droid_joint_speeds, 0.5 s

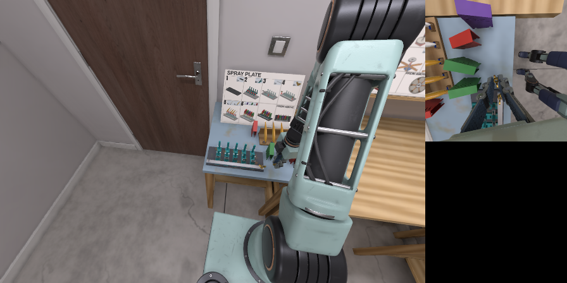R joints -3 36 -17 126 29 21 34, 404 -83 65, 1 0 -100, -95 -30 0, 13. Torso joints 434. Base. Camera -8 149 741, 57 11 -81, 19 -98 0

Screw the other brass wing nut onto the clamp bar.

[-0.20, -0.16, 0.30, 0.11, -0.57, -0.04, -0.74, 1.00, 0.000, 0.000, 0.000, 0.000]
